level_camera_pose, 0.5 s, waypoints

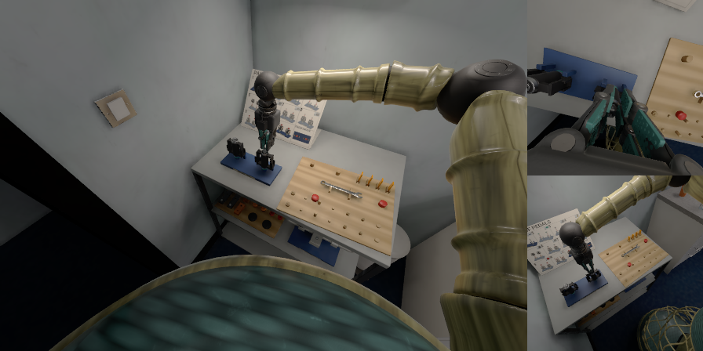R 15 520 611, 1 100 -1, 86 -1 -50, 14. Camera 683, 0 76 65, 100 0 0
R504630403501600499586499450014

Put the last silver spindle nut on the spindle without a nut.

R504632403501600499583499444000
